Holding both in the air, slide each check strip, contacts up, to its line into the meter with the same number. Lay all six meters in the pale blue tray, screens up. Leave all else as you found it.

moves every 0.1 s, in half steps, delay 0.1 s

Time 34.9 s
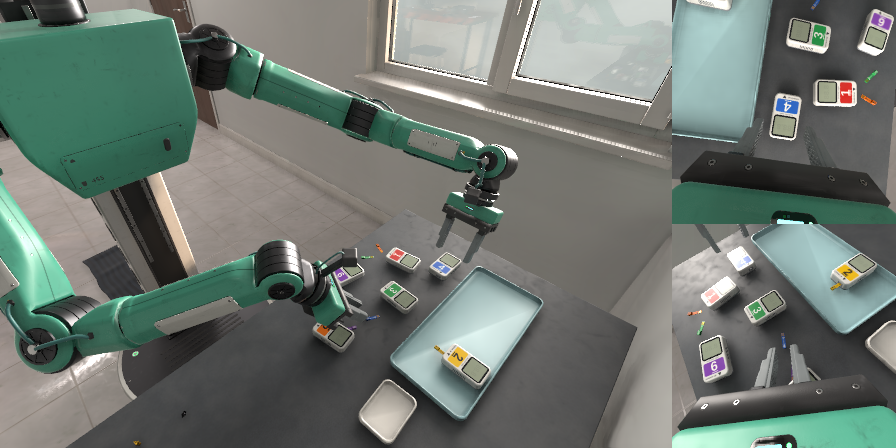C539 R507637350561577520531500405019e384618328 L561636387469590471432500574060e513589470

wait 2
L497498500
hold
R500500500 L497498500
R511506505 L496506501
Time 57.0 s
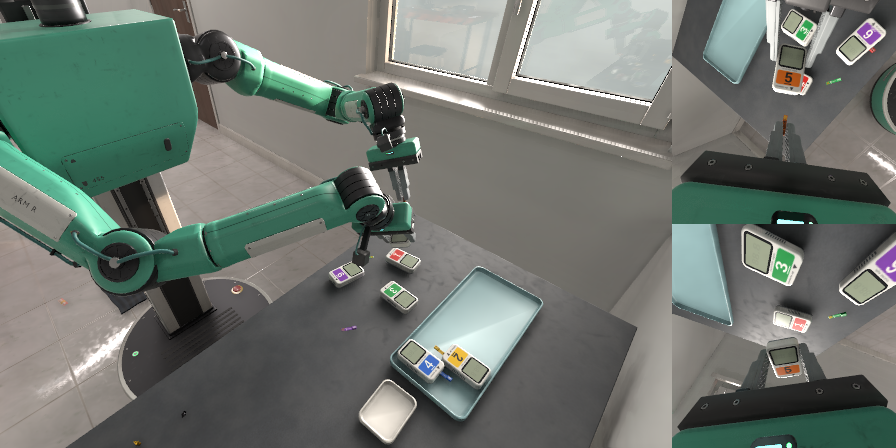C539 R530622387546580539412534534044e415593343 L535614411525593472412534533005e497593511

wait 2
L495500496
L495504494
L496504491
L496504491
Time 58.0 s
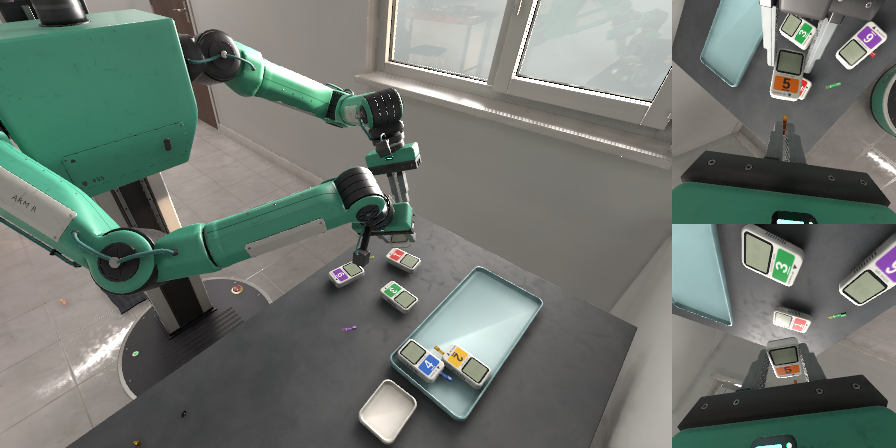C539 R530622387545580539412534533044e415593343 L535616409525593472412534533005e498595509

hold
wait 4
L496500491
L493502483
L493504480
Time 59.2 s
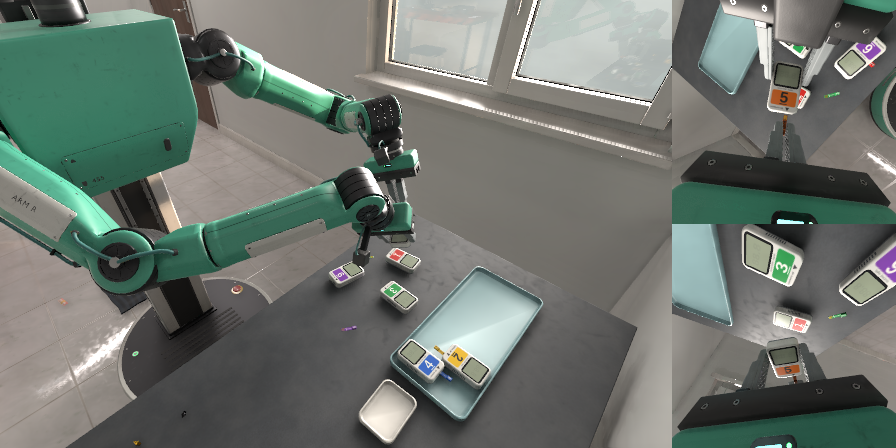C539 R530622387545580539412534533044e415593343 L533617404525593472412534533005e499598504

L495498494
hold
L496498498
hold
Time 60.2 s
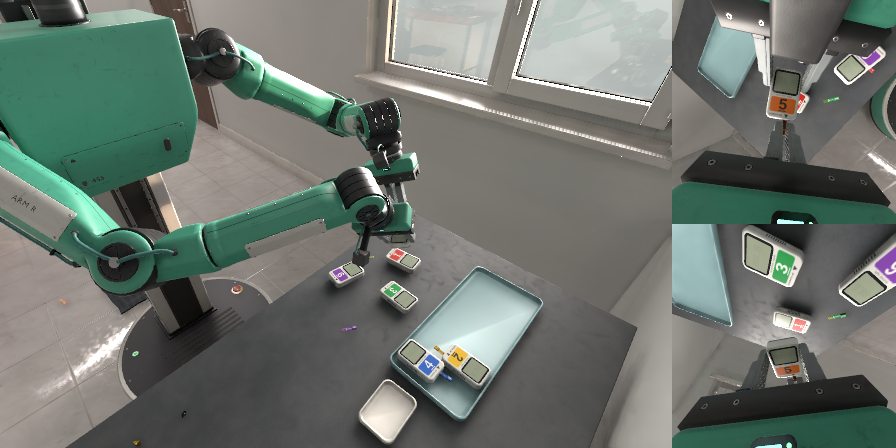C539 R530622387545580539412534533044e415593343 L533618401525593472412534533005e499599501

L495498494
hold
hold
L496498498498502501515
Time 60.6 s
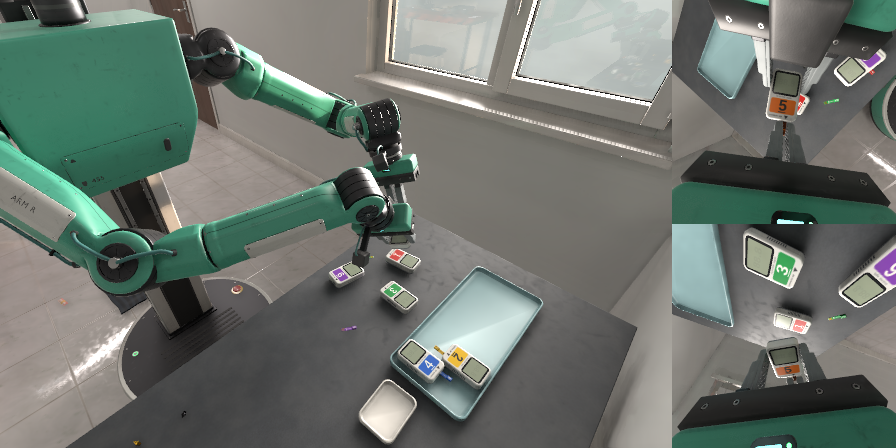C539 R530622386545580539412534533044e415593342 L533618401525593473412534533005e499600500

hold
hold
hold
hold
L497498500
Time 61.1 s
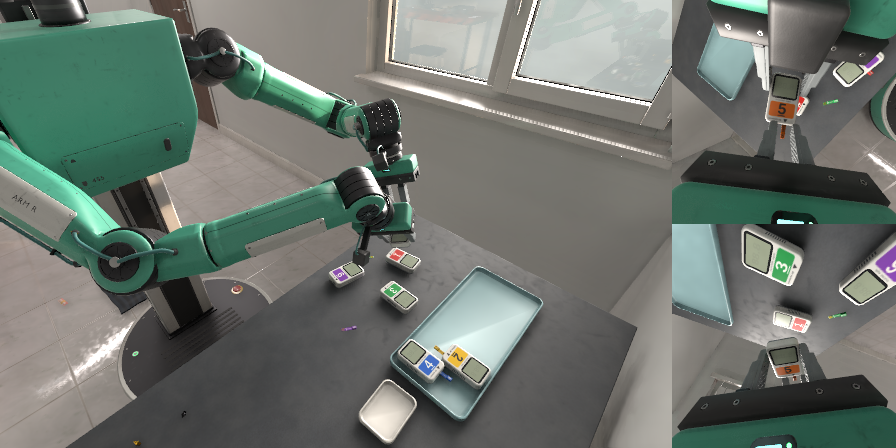C539 R530622387545580539412534533044e415593343 L532618400525593472412533534020e499600500

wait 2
L503498500494502502540
L506500498486504505540
R497496502502500499500 L504504485481506508539
L496506471480508510500
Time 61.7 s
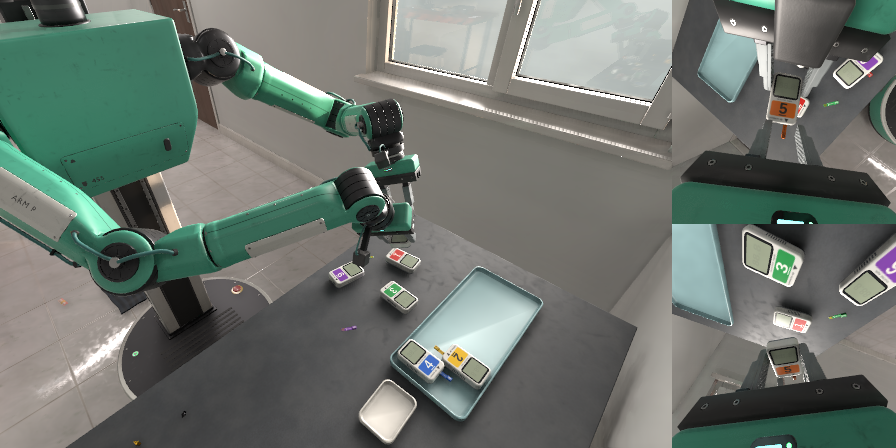C539 R530622387545580539412534533044e415593343 L533618400522592467412534533046e498600502

L493504470486506505500
L492504476
L492500486
L495498494
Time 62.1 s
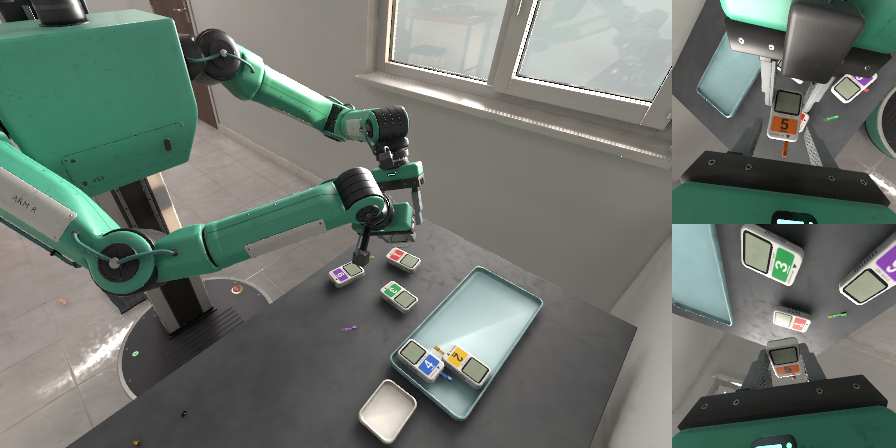C539 R530622387546580539412534534044e415593343 L533620394517589457412533534062e497603500

hold
L497498500
hold
L497498500500500500468
hold
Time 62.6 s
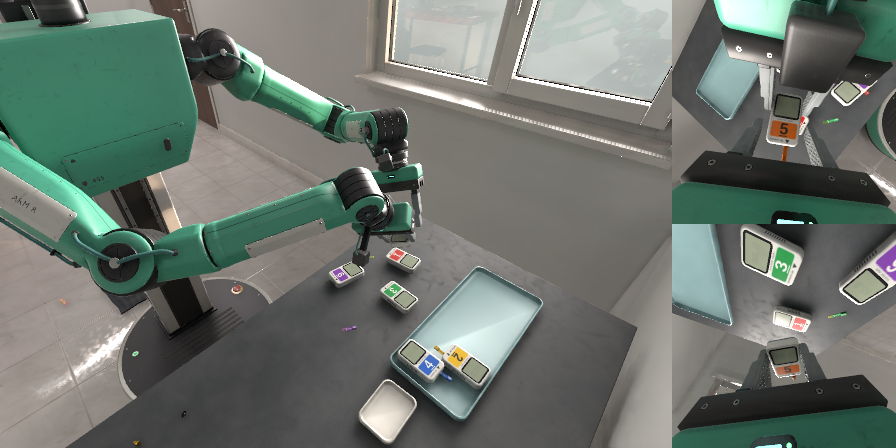C539 R530622387546580539412534534044e415593343 L533620393517589457412533534062e497604500

hold
hold
hold
hold
R497498500499500498516
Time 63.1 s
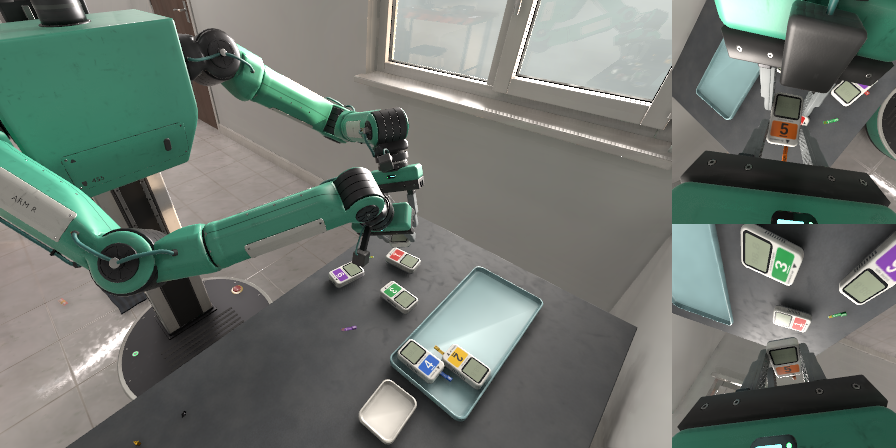C539 R530622387546580540412534534044e415593343 L533620393517589457412533533044e497604500

hold
hold
hold
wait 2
R493500487 L499494513
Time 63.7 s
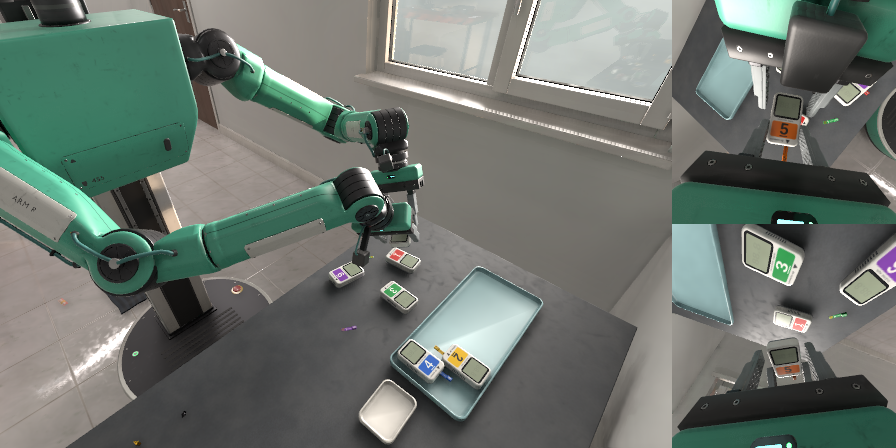C539 R530622387546580539412534534060e415593343 L533620393517589457412533534044e497604500

R489504471 L507490530e494492522
R479510451494496499500 L518484546500496500500e491484536
R472512437486488495500 L532484551500488503500e496480535
R465512434470470489500 L558492515501470504500e509500486
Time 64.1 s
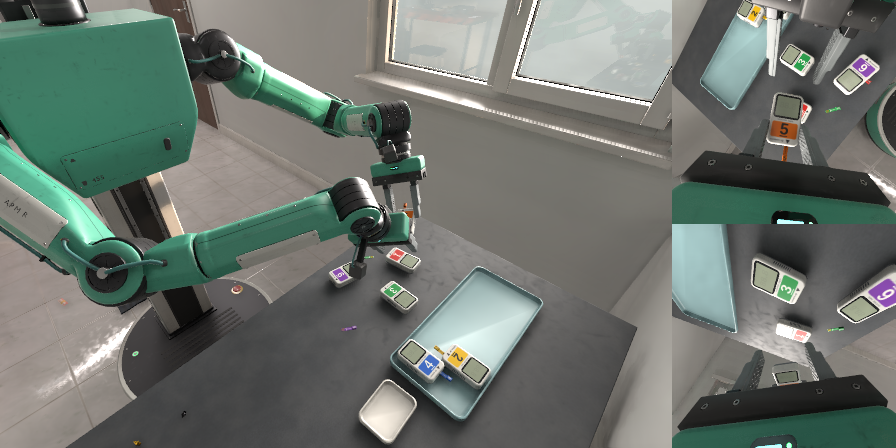C539 R527624377546581537412538528060e411595336 L537618402518589458410532530044e495600507

R462510436452454485500 L579504470500452507500e523522426
R463506445445444485500 L583510440499446508500e526530395
R462504458443440487460 L578512427495446506500e521530386
R463498465446440490460 L573512423489448505500e515524388
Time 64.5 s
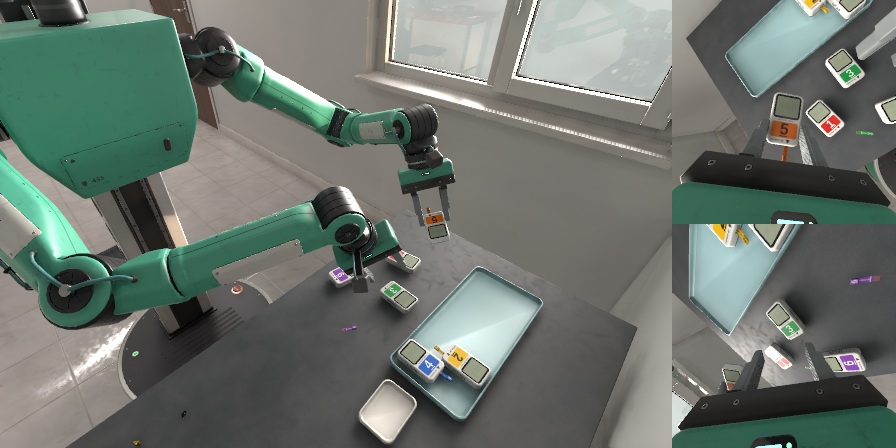C539 R520626366544587524414548482060e407592327 L553620394525590464403526499044e499604493

R463498465448436493465 L571512421485448506500e509520390
R461500464450432496500 L573512420479450505500e504516393
R463502463456432497500 L573514420476452505500e499510400
R463500463460430499500 L571514421473452507500e496504399
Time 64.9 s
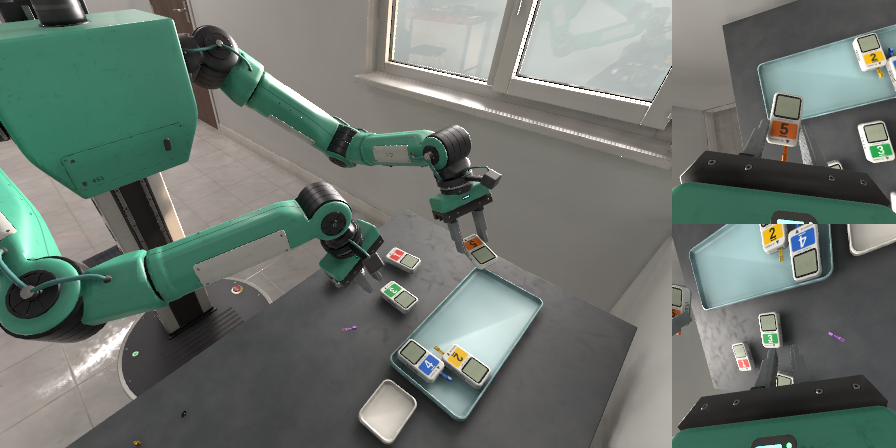C539 R512627358540591509440534427019e404586318 L570624377533588465410517459044e502608470

R461500464463426500500 L568516424471456508500e502492414
R460504462466424500500 L554526439475466506500e507486441
R463512463470428502500 L537530459482476503500e501492460
R471528474477446502500 L518526480490488500500
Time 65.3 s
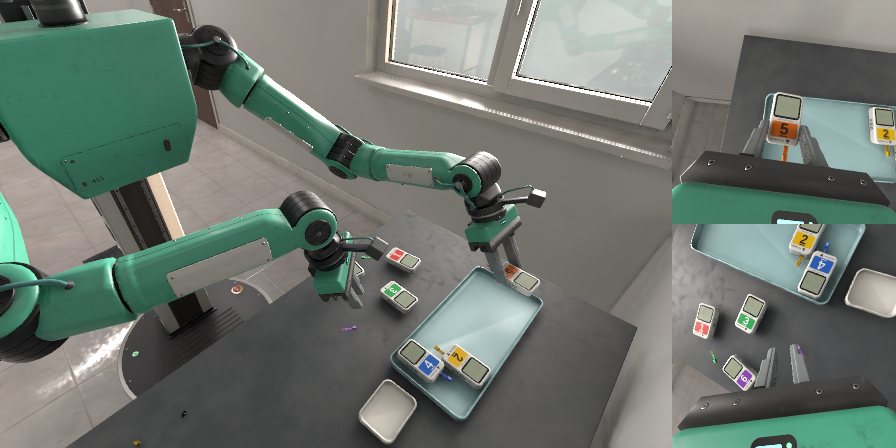C539 R505628349536593505490509401019e399580309 L584630363538583460426502433044e502607453

R481544484487466502500 L501520492
R491538494494484502500 L496510498
R496526498 L497504500
R497512500
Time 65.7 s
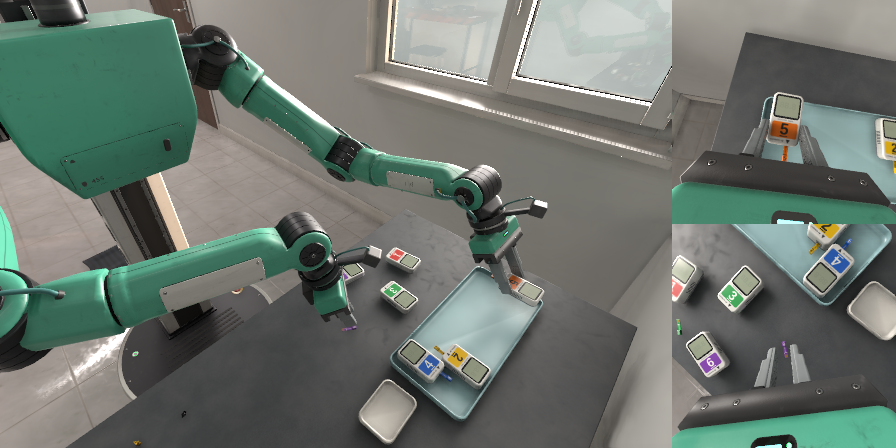C539 R502637346534594504512500401019e397581307 L585635361540582459428500431044e501608451

R497504500
hold
hold
L497496500
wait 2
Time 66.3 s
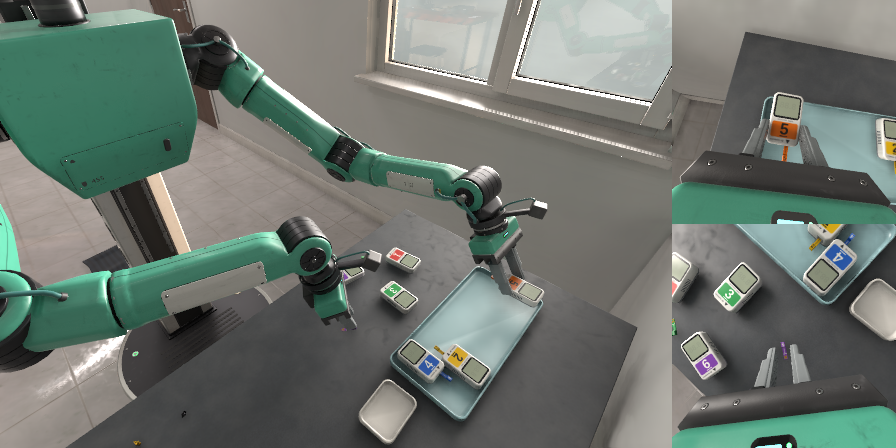C539 R502638346534594504512500401019e396582307 L585635361540582459428500431044e501608451

R505506504502498499500 L493506497500498500500
R512514506502496499500 L489516495500496500500
R512520506500496500500 L490524497
R508522504 L494524499
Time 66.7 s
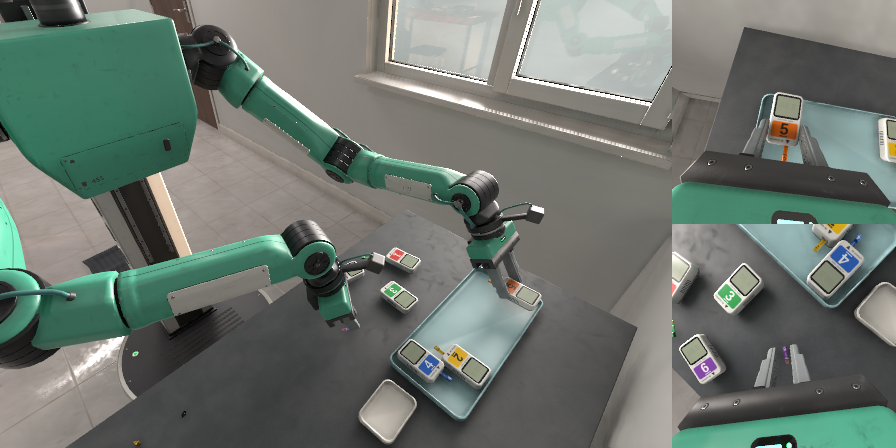C539 R504640347534594505514500401019e398583309 L584638361540582460429500430044e500609451

R503518500 L496520501
R498512501 L497514500
R497506500 L497506500
R497502500
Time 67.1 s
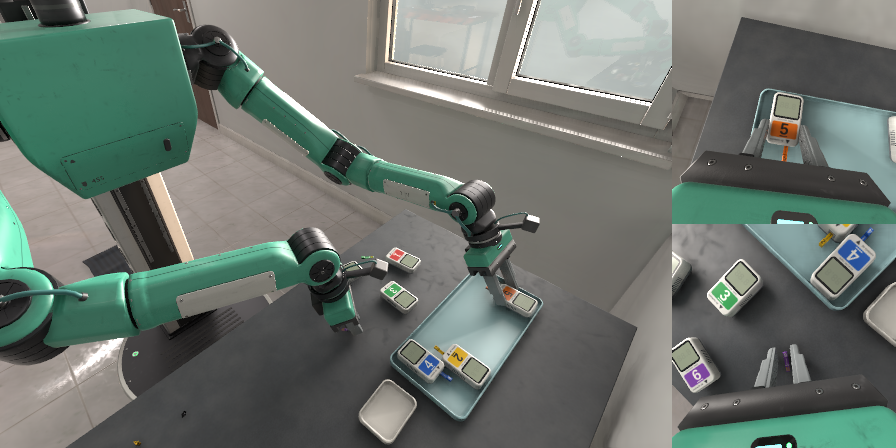C539 R505644347534594505515500401019e399584311 L584642360540582460429500430044e499610451

hold
R497498500499498498481 L498498501500500500510
L497498500500500500507
hold
hold
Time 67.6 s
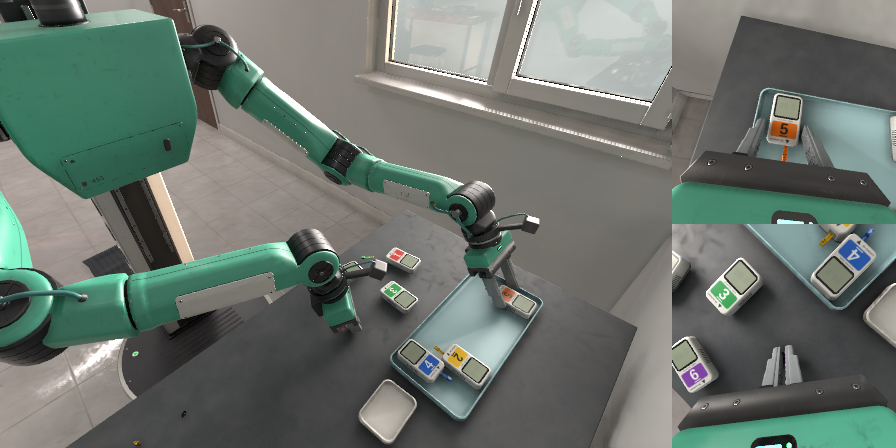C539 R505645347534594505516500401005e398584311 L584643360540582460429500430051e499610451

hold
hold
R498484501 L497486502
R497466502501504502500 L497472502
R494450502504520502500 L495452504
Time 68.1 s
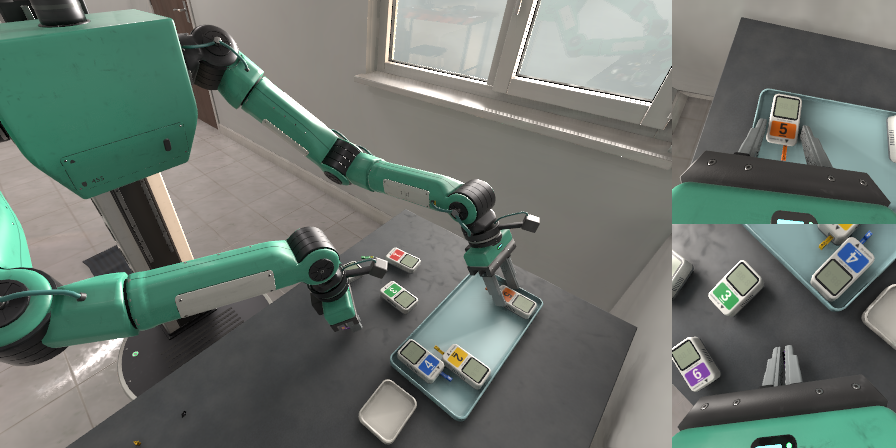C539 R505641347534594505514500401005e399583310 L584640361540582460429500430051e500610451

R488446504508538504500 L489438508
R485460506511560505500 L476432525503500500500
R483482507512576506500 L463438541504500502500e504498529
R481496508510582507500 L462448542504500502500e501502529
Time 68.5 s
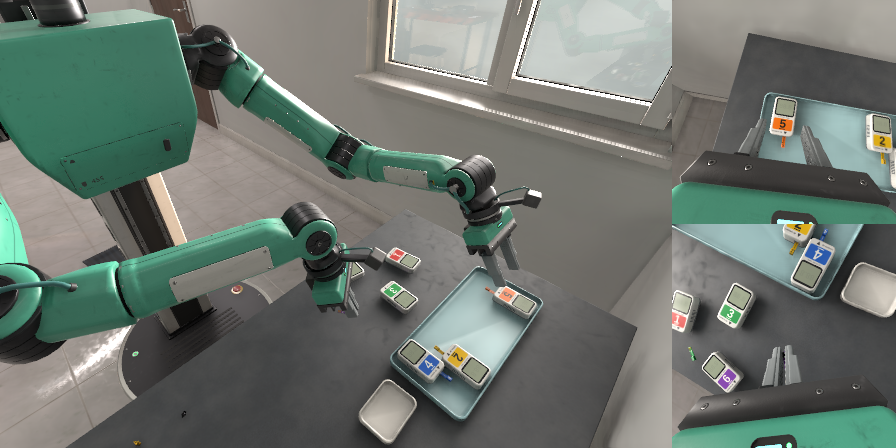C539 R503634348532595499479507402005e399581309 L580628364540583461429501430051e502608454

R480498507507582507500 L469462535504500502500
R480500507505584506500 L478476524504500502500
R482500506501582509500 L485486513
R483500507497580510500 L490490507
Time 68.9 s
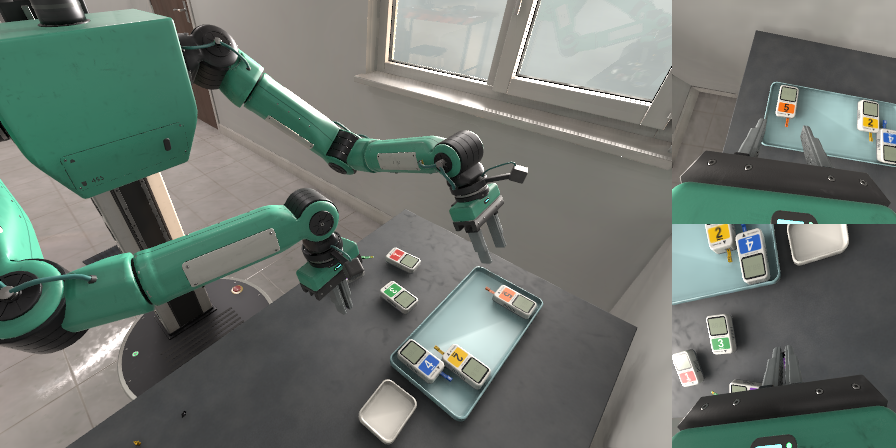C539 R499633350523596487425509435005e402583314 L575621371539584463429502430051e502608461

R483498507491578509500
R482504506487578509500
R482512506486572508500e539498551 L497496500
R486532505486554505500e528496539
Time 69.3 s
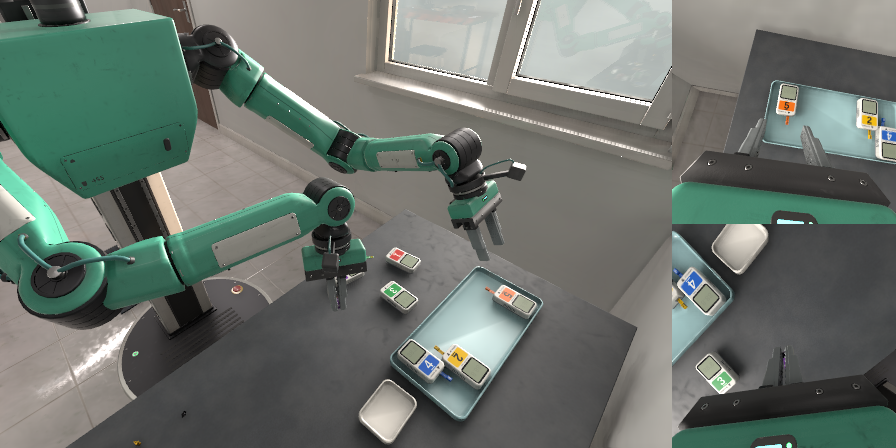C539 R495635351502595470400500495005e410584325 L574620372539584463429502430051e502608462

R491548501491534501500e517506530
R494542499494516499500
R496526501499504498500
R497512502
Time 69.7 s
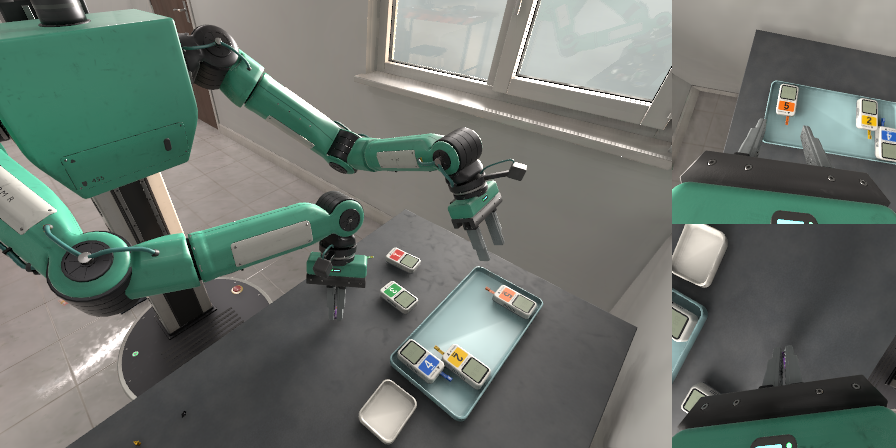C539 R495643351496594466401500511005e412585329 L574620372539584463429502430051e502608462

R498504501
R498502501
R497502500500500500512
hold
hold
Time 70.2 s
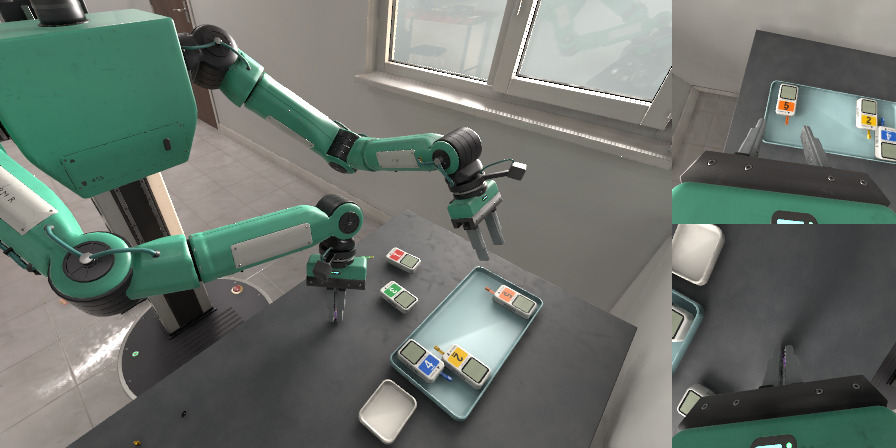C539 R495644351496594466401500511014e412586329 L574620372539584463429502430051e502608462

hold
hold
hold
R499488498 L482500503506510498500
R499472498502494499500 L465502506513520498500
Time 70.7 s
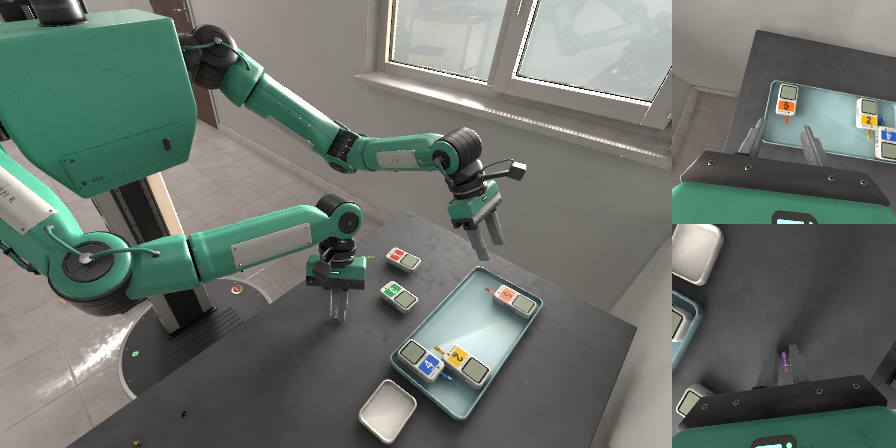C539 R494644351496594466401500511017e412586330 L574620372539584463428502430051e502608462

R497460500506476501500 L443502509522534496500
R496462501510456503500 L419504511526550496500
R496476498511438502500 L402508514530562498500e504494529
R498490497511426502500 L393510516532570499500e504492526
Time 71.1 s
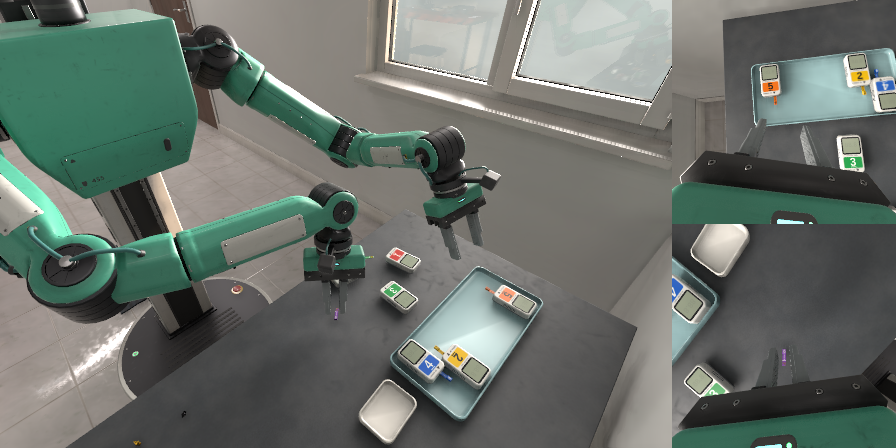C539 R495637351503595470401499486017e411583325 L560622374530589467411515458051e503607467

R498498497508422501500 L393512516527574503500e505490524
R499498498506420498503 L393512516521576509509e504490522
R499496498505420496500 L397510515516574516500e503494518
R498496497504422495500 L402510514508572519500e499498513
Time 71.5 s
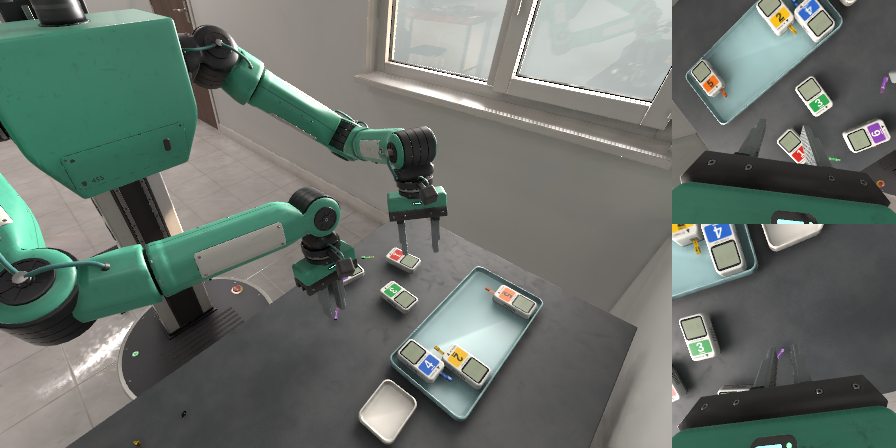C539 R495637351517597482427500432020e405581315 L537624377510596472402515515060e503605474

R496498498504420495500 L405508515501570522500e495504514
R496498498503420498500 L409508514494568526500e492508513
R498498497503420498500 L411510513488566528500e488512511
R499498498505420496500 L415512512484562526500e485518511
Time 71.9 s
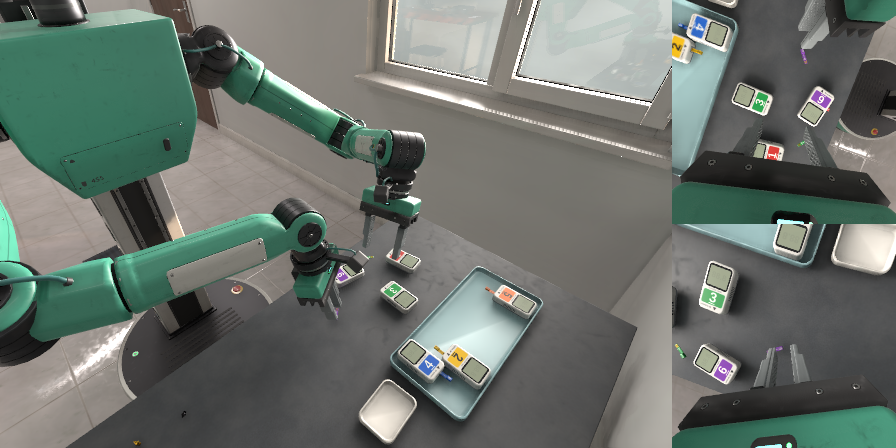C539 R494637350525597497480502402020e398579308 L516626380480594473422501563060e503606478

R499498498506422495500 L431524510485548521500e481522508
R498498497508422494500 L453538507489532515500
R498498497510422490500 L475536503493516510500
R499498498512424489500 L491524501
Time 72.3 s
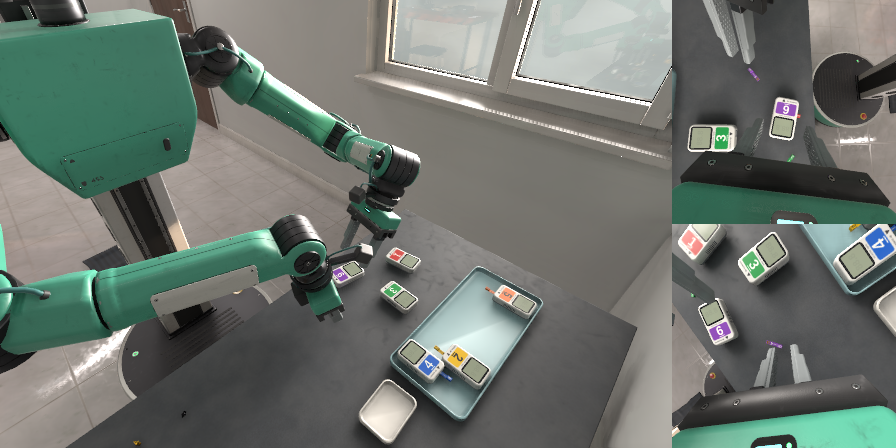C539 R494637350524596517539507408020e395578304 L504633382458587474446500584060e499610481

R499496498513426488500 L496512501
R496498498515426487500
R496500498517428483500 L497500500
R497498500518432480500
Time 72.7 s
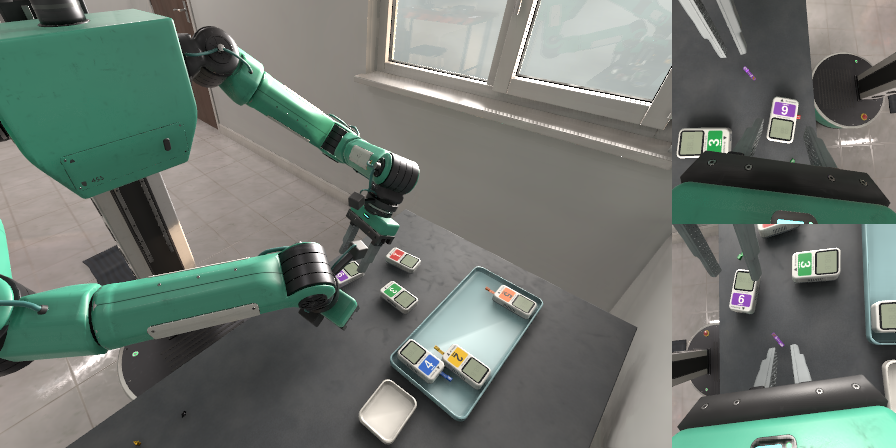C539 R494637349515591539583510445020e394581305 L503636382457586473447500584060e497611482

R499498498516442481500
R497498500514456482500
R497498500511470487500
R497498500506482491500
